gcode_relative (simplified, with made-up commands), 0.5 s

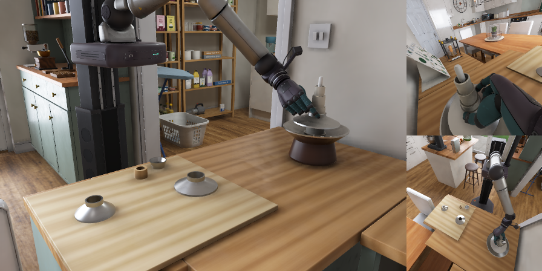R 753 176 152, 66 30 -69, 43 -90 1, 31, tips 17 15 125, 15 75 125, 7 45 62, -10 43 56, -22 41 51. Camera 1086 -808 393, -59 75 -31, 79 62 0

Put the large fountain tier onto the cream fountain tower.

G91 G1 X0.6 Y0.3 Z2.3 A0.0 B0.0 C0.0 S16.9
M100 (thumb) 2.5 -23.2 5.0
M100 (index) -2.2 20.5 4.9
